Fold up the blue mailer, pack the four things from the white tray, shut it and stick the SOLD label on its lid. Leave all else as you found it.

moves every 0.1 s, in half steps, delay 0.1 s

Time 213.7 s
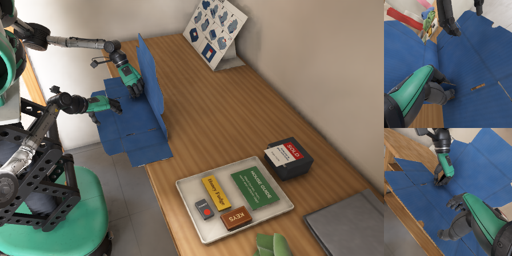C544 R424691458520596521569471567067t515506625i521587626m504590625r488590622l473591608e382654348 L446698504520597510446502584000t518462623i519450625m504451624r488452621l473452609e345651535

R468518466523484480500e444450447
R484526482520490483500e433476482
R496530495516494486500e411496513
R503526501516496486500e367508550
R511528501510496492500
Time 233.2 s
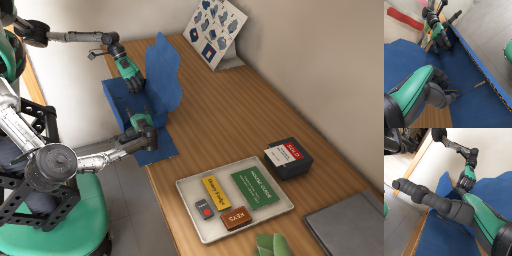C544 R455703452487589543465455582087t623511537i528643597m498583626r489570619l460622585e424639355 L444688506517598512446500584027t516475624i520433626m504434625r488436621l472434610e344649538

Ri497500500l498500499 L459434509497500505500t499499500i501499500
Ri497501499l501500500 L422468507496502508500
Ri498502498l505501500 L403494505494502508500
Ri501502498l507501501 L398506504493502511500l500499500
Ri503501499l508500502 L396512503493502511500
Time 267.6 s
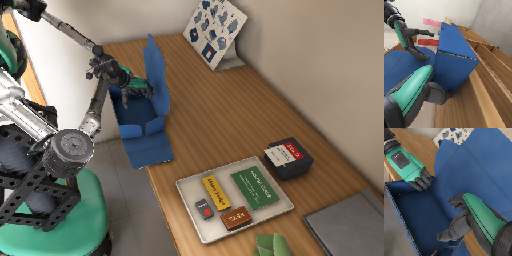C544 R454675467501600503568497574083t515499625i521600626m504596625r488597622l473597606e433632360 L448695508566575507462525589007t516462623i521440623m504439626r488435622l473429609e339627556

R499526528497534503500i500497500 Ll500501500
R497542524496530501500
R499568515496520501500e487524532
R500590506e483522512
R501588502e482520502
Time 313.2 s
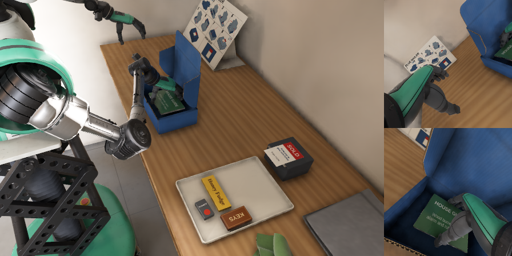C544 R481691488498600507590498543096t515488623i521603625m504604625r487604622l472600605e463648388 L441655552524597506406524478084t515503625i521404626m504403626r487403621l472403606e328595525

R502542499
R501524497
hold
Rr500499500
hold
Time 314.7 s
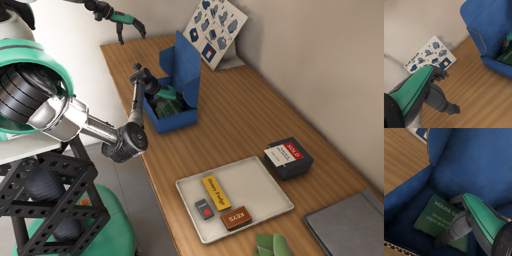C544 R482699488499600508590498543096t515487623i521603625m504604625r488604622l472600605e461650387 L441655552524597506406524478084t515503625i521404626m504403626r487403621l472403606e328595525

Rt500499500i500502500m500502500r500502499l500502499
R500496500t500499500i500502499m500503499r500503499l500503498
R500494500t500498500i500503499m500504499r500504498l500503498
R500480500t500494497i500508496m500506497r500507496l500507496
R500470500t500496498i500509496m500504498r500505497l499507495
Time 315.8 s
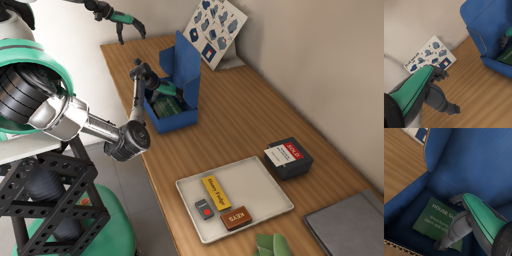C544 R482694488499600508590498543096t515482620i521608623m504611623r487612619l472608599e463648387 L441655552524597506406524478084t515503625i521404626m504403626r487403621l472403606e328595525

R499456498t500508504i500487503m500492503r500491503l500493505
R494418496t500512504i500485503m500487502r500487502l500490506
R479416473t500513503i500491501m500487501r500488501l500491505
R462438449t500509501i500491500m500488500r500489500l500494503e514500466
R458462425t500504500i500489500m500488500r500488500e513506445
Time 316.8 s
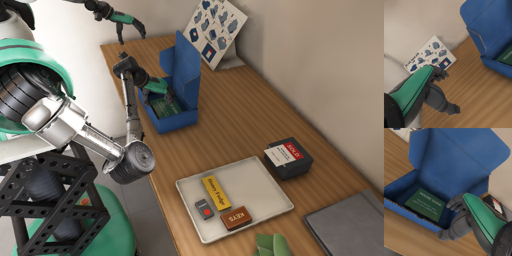C544 R476674462499600508590497543065t515506625i521586626m504586625r488586622l472590609e468648365 L441655552524597506406524478084t515503625i521404626m504403626r487403621l472403606e328595525

R542496404t500501500m500499500e511462393
R544496405t501516498i500494499m500496499e505456395
R547498406t500499500i501500500m500499500e499448397
R552498409t500502500i500499500m500499500e496438400
R555498412t499493500i500504500m500502501e494426407
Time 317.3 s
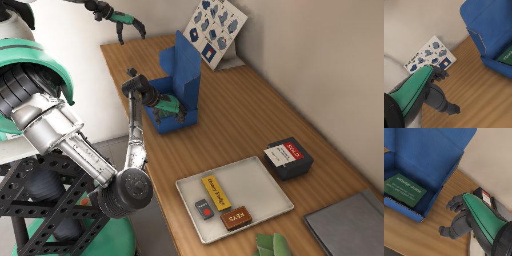C544 R487674436499600508590498543050t516516624i521580625m504582625r488585622l472587609e469638336 L441656552524597506406524478084t515503625i521404626m504403626r487403621l472403606e328595525

R560500415498502501500
R563500418
R566500419500504500500
R566502419
R566502419
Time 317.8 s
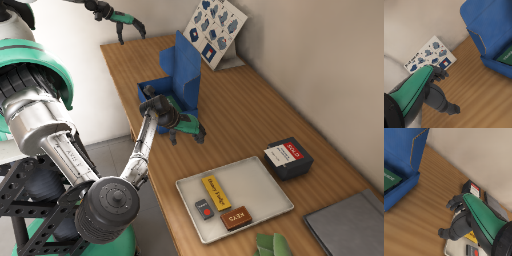C544 R504674413498600507591498542059t515510625i521583625m504584626r488585622l472587609e467616315 L441655552524597506406524478084t515503625i521404626m504403626r487403621l472403606e328595525

R566500419500502500500
R566500419
R564510420500504500500
R560522427
R541554451
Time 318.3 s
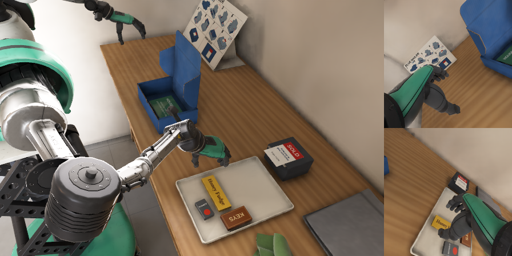C544 R521675391498600508592498540059t515509624i521583625m504584626r488585622l472587609e463594307 L441655552524597506406524478084t515503625i521404626m504403626r487403621l472403606e328595525

R521578474
R505556490
R499520498
hold
hold
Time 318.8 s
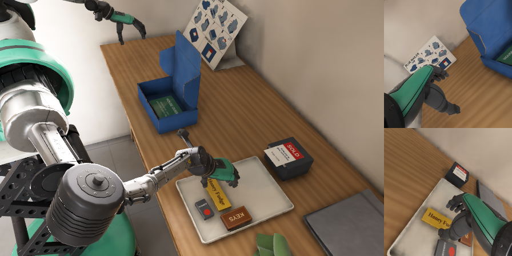C544 R527687383498600508592498539059t515509624i521583625m504584626r488584622l472587609e463599308 L442655552524597506406524478084t515503625i521404626m504403626r487403621l472403606e328595525

hold
hold
R502520499
R504540499
R504546499
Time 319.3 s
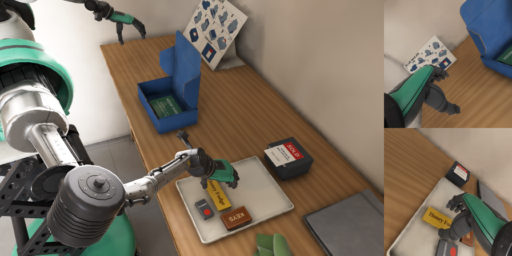C544 R527691383498600508592498539059t515509624i521583625m504584626r488584622l472587609e463600308 L441655552524597506406524478084t515503625i521404626m504403626r487403621l472403606e328595525

R502542499
R500532500
R500520500
R499510498
hold
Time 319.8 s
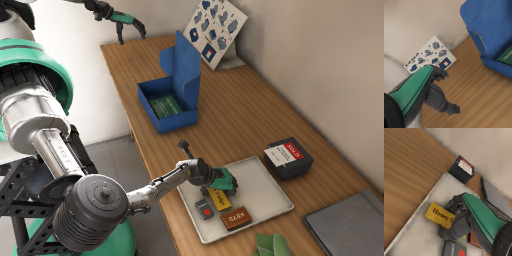C544 R528699383499600508592498539060t515509624i521583625m504584626r488584622l472587609e463608309 L441655552524597506406524478084t515503625i521404626m504403626r487403621l472403606e328595525

Rt500501500
Rm499500500
Rt500504500i500497500m499497500r500497500l500496500
Rt500505500i500495500m500495500r500495500l500494500
Ri500495500r500495500l500494500
Rt500505500i500495500m500495500r500495500l500494500
Rt500505500i500495500m500495500r500495500l500494500
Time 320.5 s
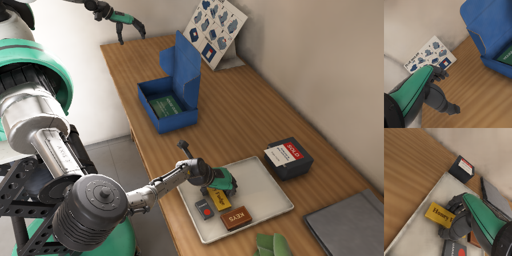C544 R528699383499600508592498539055t515510624i521579625m504581625r488580622l472581609e463608309 L441655552524597506406524478084t515503625i521404626m504403626r487403621l472403606e328595525

Rt500505500i500495500m500495500r500495500l500494500
Rt500501500i500495500m500495500r500495500l500494500
Ri500495500m500495500r500495500l500494500
Ri500495500m500495500r500495500l500494500
Ri500495500m500495500r500495500l500495500
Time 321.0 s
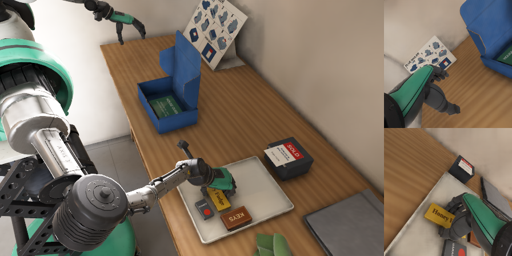C544 R528699383499600507592498539048t515511624i521572625m504575625r488573622l473572609e463608309 L441655552524597506406524478084t515503625i521404626m504403626r487403621l472403606e328595525

Ri500495500m500495500r500495500l500495500
Ri500495500m500495500r500495500l500495500
Ri501500500m500495500r500500499l500495500
Rt500501500i500501500m500495500r500501500l500496500
Rt500504500i500498499m500501500r500499500l500500501
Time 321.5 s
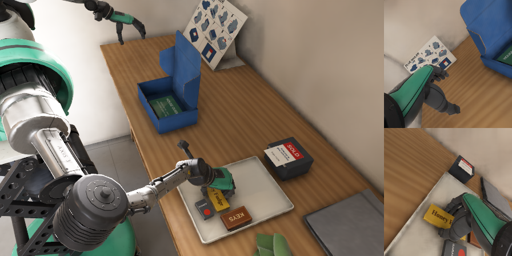C544 R528699383499600508592498539043t515510624i521567626m504568625r487568622l473564609e463608309 L441655552524597506406524478084t515503625i521404626m504403626r487403621l472403606e328595525

R497506499t501511500i500494499m500499500r500499500l500501500
Rt501518498i500491498m500497499r500498499
Rt501521497i500489497m500495498r500497499
hold
Rt501521497i499488497m500494498r500498500l500499500
hold
Rr500498499
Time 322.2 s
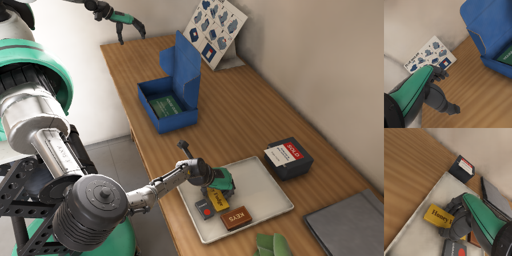C544 R528699383498600507592499539040t515512624i521567626m504567625r487568622l473563609e463608309 L441655552524597506406524478084t515503625i521404626m504403626r487403621l472403606e328595525

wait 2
R500496500
R500484500
R502456499
R500430500
R494418506
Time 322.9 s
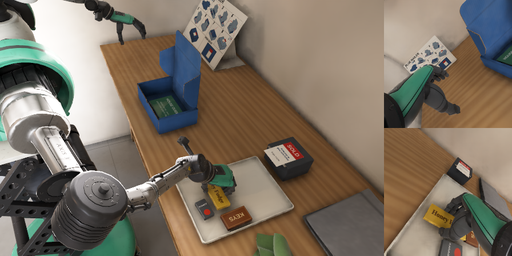C544 R528692383499600508592498539040t515512624i521567626m504567625r487568621l473562609e464605309 L442655552524597506406524478084t515503625i521404626m504403626r487403621l472403606e328595525

R485420518
R469436540
R450456559500498500500
R440478573
R437488578500498500500
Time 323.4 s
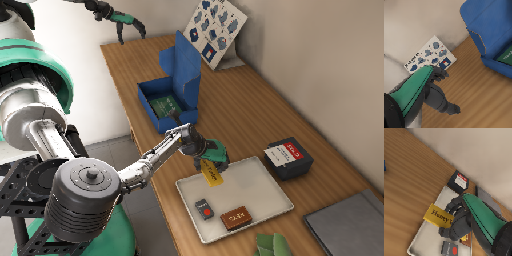C544 R519676393499600507592498540040t515512624i521567626m504567625r487568621l473562609e463595307 L441655552524597506406524478084t515503625i521404626m504403626r487403621l472403606e328595525

R434494581501496502500
R434494581e513584534
R434494581500498500500e514586544
R432496582500498500500
R434496581
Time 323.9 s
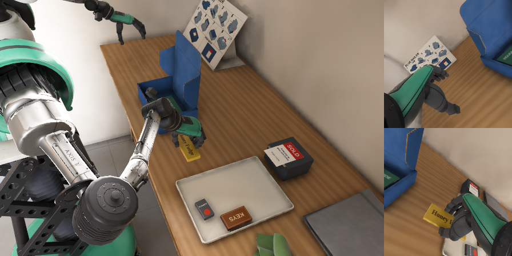C544 R502674415499600508591498541040t515512624i521567626m504567625r487568621l473562609e467616315 L441655552524597506406524478084t515503625i521404626m504403626r487403621l472403606e328595525

R439496583500498500500
R442498587
R445500588500498500500
R448500591e504554600
R453500594e503544604
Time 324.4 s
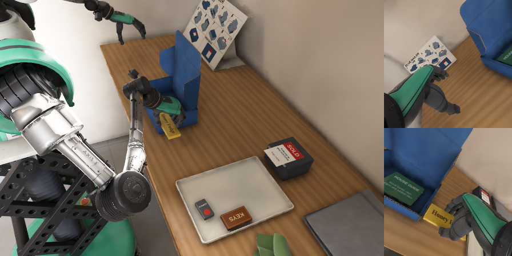C544 R486674439498600508590498543040t515512624i521567626m504567625r487568621l473562609e468639337 L441655552523597506406524478084t515503625i521404626m504403626r487403621l472403606e328595525

R458502594e497536606
R458504594e492530604
R460502595e488520603
R464504596m500495499r501499500e484512598
R486506591e487500589
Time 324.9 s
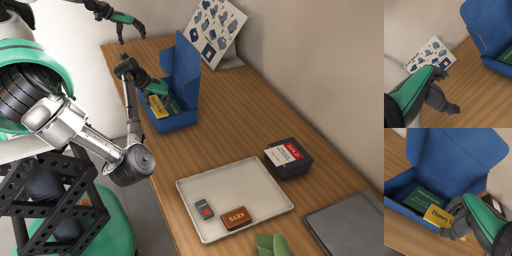C544 R475675465498600507590498543040t515512624i521567626m504567625r487568621l473562609e467649366 L441655552524597506406524478084t515503625i521404626m504403626r487403621l472403606e328595525

R509510583
R528514573
R541518560
R537536541
R525554523
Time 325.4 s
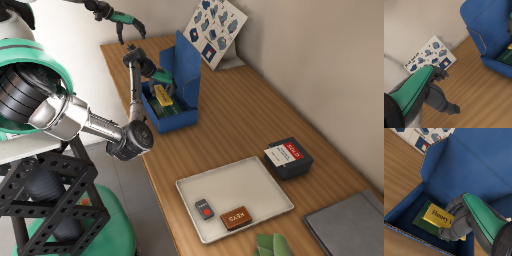C544 R479679485498600507590499543040t515512624i521567626m504568625r488568621l473562609e465647386 L441655553524597506406524478084t515503625i521404626m504403626r487403621l472403606e328595525

R514566510
R507566502
R504556499e495508491
R501542497
R501524497
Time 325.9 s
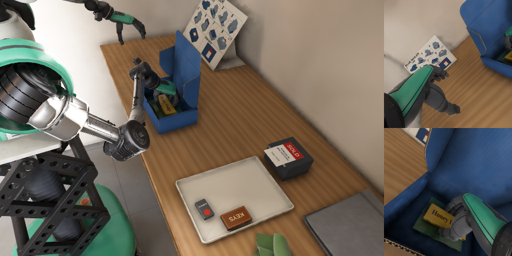C544 R482695488498600507590498543040t515512624i521567626m504568625r488568621l473562609e462649387 L441655552524597506406524478084t515503625i521404626m504403626r487403621l472403606e328595525

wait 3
Rt500516499i500491498m501496499r500499500
R499498498t500505500i500497500m500498500
Rt500499500i500501500m500501500r500501500l500501500
R500498500t500499500i500501500r500501500l500502500
R500496500t500499500i500502500m500502500r500502500l500503500
R500492500t500498500i500502500m500503500r500503500l500503500
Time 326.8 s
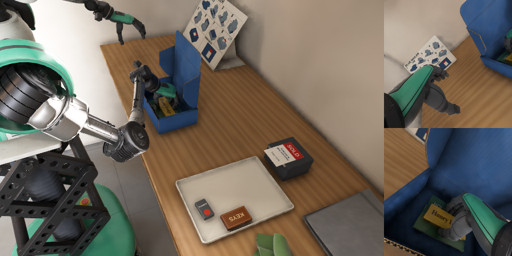C544 R482696488498600508590498543043t515510624i521568626m504569625r488569622l473563609e462649387 L441655552524597506406524478084t515503625i521404626m504403626r487403621l472403606e328595525

R500476500t500496500i500507500m500507500r500508500l500507500
R500454500t500492500i500515500m500515500r500513500l500515501
R496428495t500489500i500519500m500518500r500518500l500521500
R489414487t500486500i500520499m500519500r500518500l499525497
R470430461t501485498i500518499m500518499r500516499l500521494e515494476
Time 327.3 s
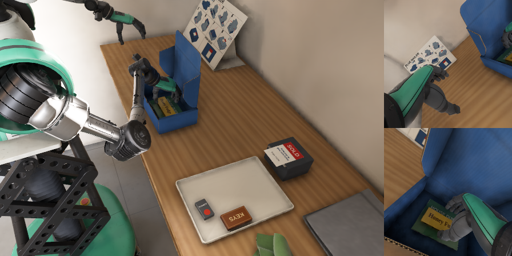C544 R481687487498600508590498543066t515502625i521583626m504583626r488583622l473580610e463648387 L441655552524597506406524478084t515503625i521404626m504403626r487403621l472403606e328595525

R455456433i500513499m500514499r500512500l500514494e511506452
R463476413t500496499r500509500
R485486404t500501500
R512492401t500503501l499504498
R530496401
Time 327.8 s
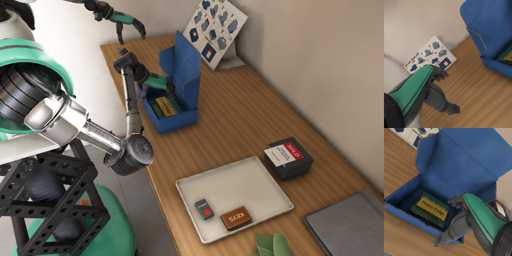C544 R474675469499600508590497543096t515489623i521602625m504603625r488602622l473598605e466649373 L441655552524597506406524478084t515503625i521404626m504403626r487403621l472403606e328595525

R541498402e516476396
R542498404
R542496404
R544496405
R549498408
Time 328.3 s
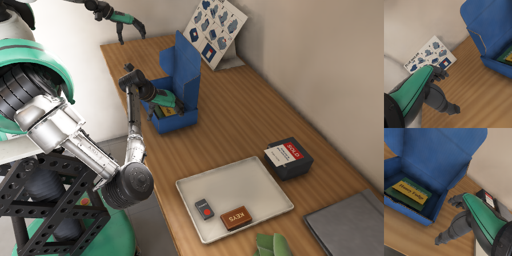C544 R484674443499600508590498543096t515491624i521602625m504603625r488603622l473601604e469643344 L441655552524597506406524478084t515503625i521404626m504403626r487403621l472403606e328595525

R553498411
R556498414e498414410
R558500415
R561500417
R563500416
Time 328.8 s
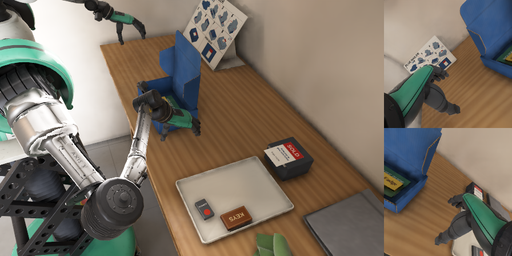C544 R498673419498600508590498543096t515491624i521602625m504603625r488603622l473601604e467622318 L441655552524597506406524478084t515503625i521404626m504403626r487403621l472403606e328595525

R563500416
R563500418500502500500
R563498418
R563498418
R561500417
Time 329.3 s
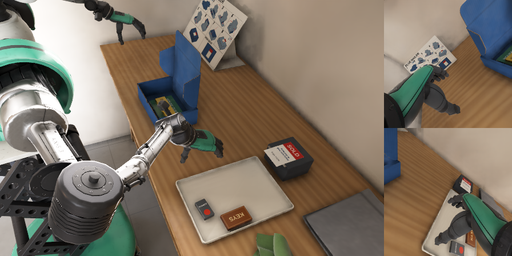C544 R515674396498600508591498542096t515491624i521602625m504603625r488603622l473601604e463595307 L441655552524597506406524478084t515503625i521404626m504403626r487403621l472403606e328595525

R561500417
R563500418
R563502418
R561508418500502500500
R557520424
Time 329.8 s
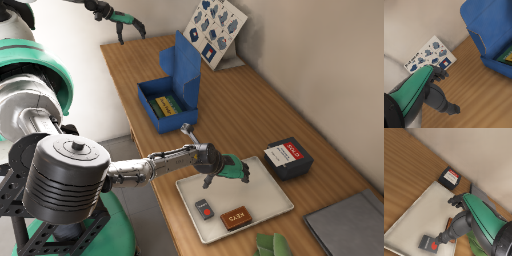C544 R532674373498600508591498542096t515491624i521602625m504603625r488603622l473601604e461581307 L441655552524597506406524478084t515503625i521404626m504403626r487403621l472403606e328595525

R542552448
R521576474
R506556492
R501520497
hold
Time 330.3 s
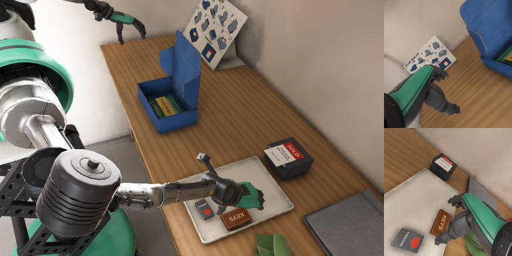C544 R541687361498600508591499542096t515491624i521602625m504603625r488603622l473601604e463591307 L442655552524597506406524478084t515503625i521404626m504403626r487403621l472403606e328595525

hold
hold
hold
R499520503
R497542503
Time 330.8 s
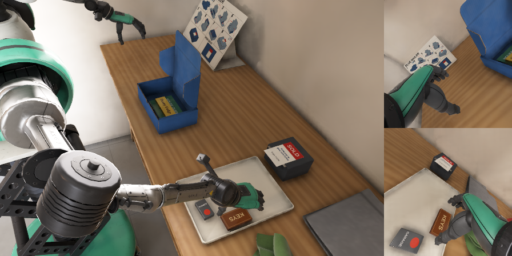C544 R541687361498600508591498542096t515491624i521602625m504603625r488603622l473601604e463591307 L441655552524597506406524478084t515503625i521404626m504403626r487403621l472403606e328595525

R498548501
R500540500
R500530500
R500522500
hold
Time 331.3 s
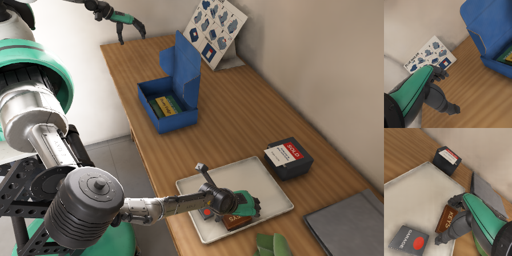C544 R541698361498600508591499542096t515491624i521602625m504603625r488603622l473601604e463602307 L441655552524597506406524478084t515503625i521404626m504403626r487403621l472403606e328595525

R500502500
hold
hold
Rt500506500i500494500m500494500r500495500l500496502
hold
Rt500506500i500495500m500494500l500496502
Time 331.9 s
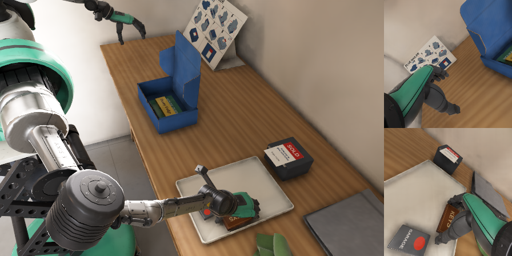C544 R541699362498600508591499542090t515494624i521599625m504600625r488600622l473599605e463603308 L441655552524597506406524478084t515503625i521404626m504403626r487403621l472403606e328595525

Rt500506500i500495500m500494501r500495500l500495502
Rt500507500i500494500m500494500
Rt500502500i500499500m500494500r500495500
Rt500507501i500498500m500499500r500494500l500498501
Rt499514501i500494501m500498500r500499500
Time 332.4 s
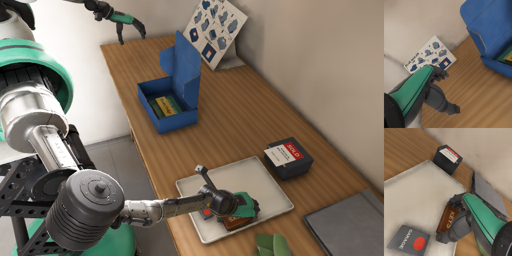C544 R541699362498600508591498542082t516498624i521595625m504594625r488594622l473592608e463603308 L441655552524597506406524478084t515503625i521404626m504403626r487403621l472403606e328595525

Rt500522501i500490501m500497500r500499500
Rm500496500r500498500
Rt500522500i500489501m500495500
Rt500521500
Rm501494500
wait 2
R500484500
R500464500
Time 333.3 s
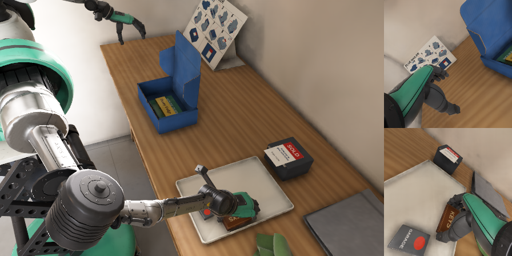C544 R541699361498600508591499542080t516500624i521594625m504595625r488595621l473591609e463603308 L441655552524597506406524478084t515503625i521404626m504403626r487403621l472403606e328595525

R500438500
R497420505
R485420520
R470430537
R454454557500498500500
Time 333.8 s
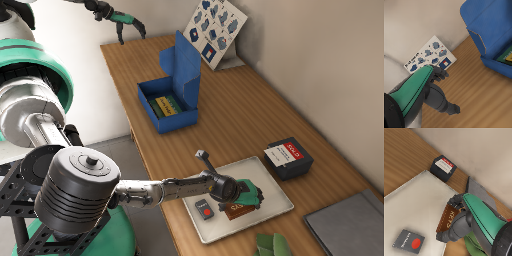C544 R540683363498600508591498542080t516500624i521594625m504595625r488595621l473591609e463587307 L441655552524597506406524478084t515503625i521404626m504403626r487403621l472403606e328595525

R440476575
R437490582
R437494584
R435496585
R435496585
